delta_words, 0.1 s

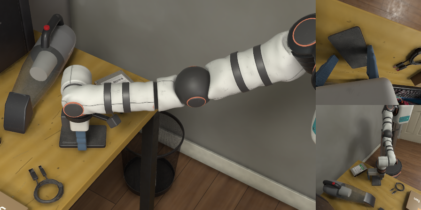R -151 977 861, 0 100 -1, 3 -1 -100, 96. Camera 992, 3 69 72, 100 -4 0

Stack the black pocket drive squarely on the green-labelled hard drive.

R down 1 tipaway 0
